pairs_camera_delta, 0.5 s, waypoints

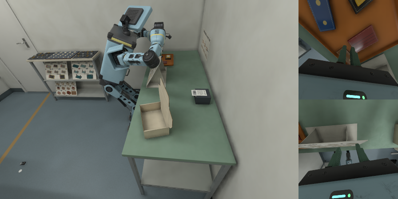R 93 -403 1219, 8 76 64, 3 64 -76, 45. L 123 -535 1753, 9 77 64, 54 50 -67, 13. Base. Camera 802, -8 -76 -64

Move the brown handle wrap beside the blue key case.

R: position x=+0 y=+0 z=+0 rotation rx=+0.0 ry=+0.0 rz=+0.0 | L: position x=-52 y=+31 z=-29 rotation rx=-1.6 ry=-13.2 rz=-11.0 | base forward=+0 left=+0 turn_left=+0.0
